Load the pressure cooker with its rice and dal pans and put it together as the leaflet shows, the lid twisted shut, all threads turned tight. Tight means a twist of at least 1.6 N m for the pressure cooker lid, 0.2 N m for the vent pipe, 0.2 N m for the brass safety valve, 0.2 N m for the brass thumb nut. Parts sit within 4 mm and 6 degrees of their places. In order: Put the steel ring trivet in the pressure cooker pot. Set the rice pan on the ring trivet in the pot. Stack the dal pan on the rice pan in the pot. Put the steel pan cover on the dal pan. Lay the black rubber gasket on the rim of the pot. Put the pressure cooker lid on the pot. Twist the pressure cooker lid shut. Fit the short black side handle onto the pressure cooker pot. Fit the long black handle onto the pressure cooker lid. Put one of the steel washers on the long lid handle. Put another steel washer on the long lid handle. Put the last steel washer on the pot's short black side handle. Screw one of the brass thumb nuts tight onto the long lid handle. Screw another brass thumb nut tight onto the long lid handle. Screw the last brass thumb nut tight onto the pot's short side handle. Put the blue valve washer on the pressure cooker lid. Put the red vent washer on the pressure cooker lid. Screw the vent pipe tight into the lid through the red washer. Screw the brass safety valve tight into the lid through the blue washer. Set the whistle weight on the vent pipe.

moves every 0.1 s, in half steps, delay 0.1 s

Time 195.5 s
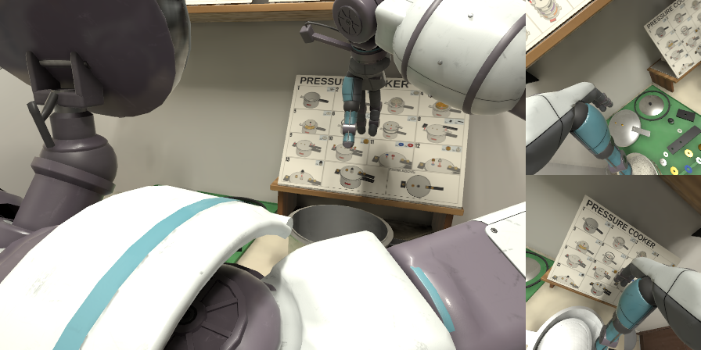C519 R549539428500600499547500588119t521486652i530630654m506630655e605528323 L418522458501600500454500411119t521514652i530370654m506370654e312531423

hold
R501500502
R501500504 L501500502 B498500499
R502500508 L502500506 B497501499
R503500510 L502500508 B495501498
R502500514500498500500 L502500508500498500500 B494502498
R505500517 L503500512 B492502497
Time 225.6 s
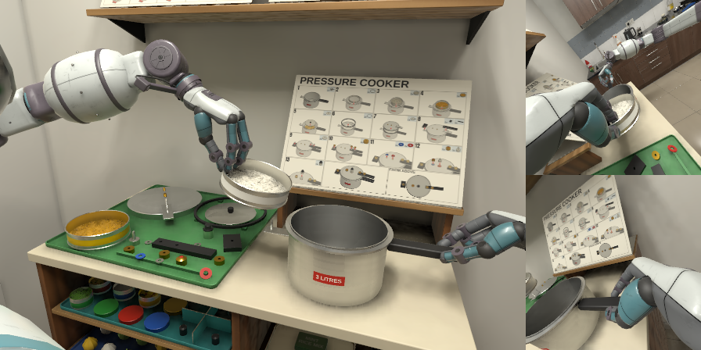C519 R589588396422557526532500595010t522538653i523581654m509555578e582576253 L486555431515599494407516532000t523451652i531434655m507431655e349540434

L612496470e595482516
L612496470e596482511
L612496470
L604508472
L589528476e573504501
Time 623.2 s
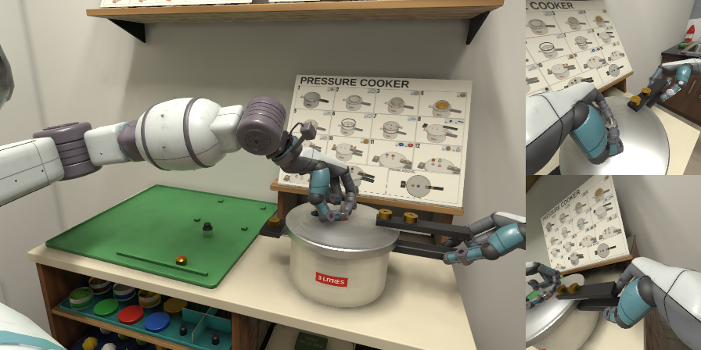C519 R590588395423557527533500594011t524536653i525580654m509555578e582575252 L540578414531591472428503430008t527461633i526421635m509445578e393552437

L501498498500514500500
L500498500500508500500
L500498500500508500500
L498498501500508500500
L500498500500510500500
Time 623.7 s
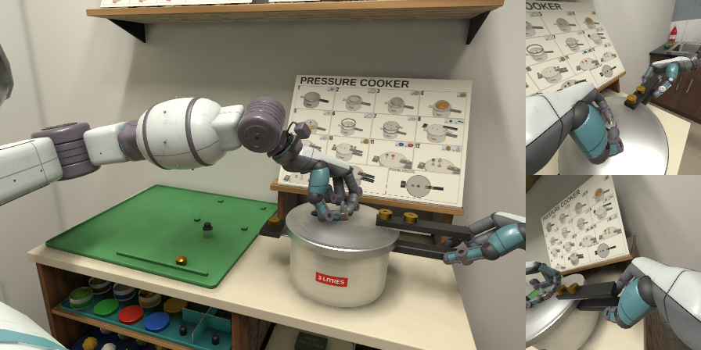C519 R590588395423557527533500594011t524536653i525580654m509555578e582575252 L540579413529591470423503437008t527461632i526421635m509445578e393552437

L500498500499516498500
L500498500499522498500
L500498500498518501500
Rt505530489 L499500498500492500500t497484492
hold
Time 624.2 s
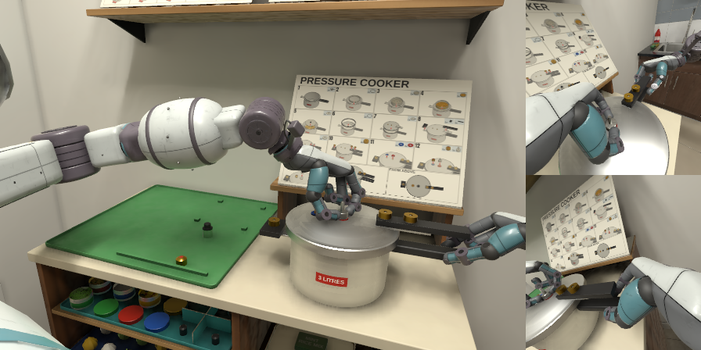C519 R590588395423557527533500594011t524536653i525580654m509555578e582575252 L540579414526591467417503444008t527461633i526422634m509445578e393554437

hold
L500500500
hold
L500500500500506500500
L500500500500514500500
L500500500500522500500
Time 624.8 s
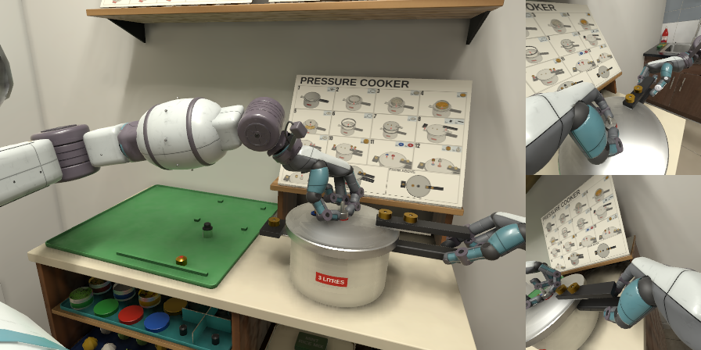C519 R590588395423557527533500594011t524536653i525580654m509555578e582575252 L540578413527591467418504443008t526461632i526421635m509445578e392554437

L502500499500526500500
L502500499500522500500
hold
hold
L500500500500502500500
